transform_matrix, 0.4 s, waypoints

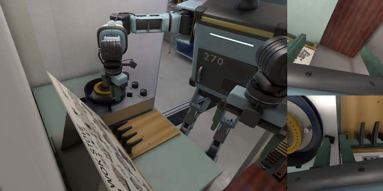R 506 -274 963, -6 1 -100, 8 100 0, 20. L 520 192 1097, 0 0 -100, 0 100 0, 110. Base. Camera 912 192 1426, -64 -50 -59, -66 75 8
right matrix: -0.995 0.080 -0.057 0.506 0.080 0.997 0.007 -0.274 0.058 0.002 -0.998 0.963; gripper: 0.020
left matrix: -1.000 0.000 -0.001 0.520 0.000 1.000 0.001 0.192 0.001 0.001 -1.000 1.097; gripper: 0.110
base: 0.000 0.000 0.000

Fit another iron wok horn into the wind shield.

right matrix: -0.970 0.243 0.029 0.561 0.243 0.970 -0.006 -0.212 -0.030 0.001 -1.000 0.931
left matrix: -1.000 0.000 0.000 0.520 0.000 1.000 0.000 0.192 0.000 0.000 -1.000 1.098
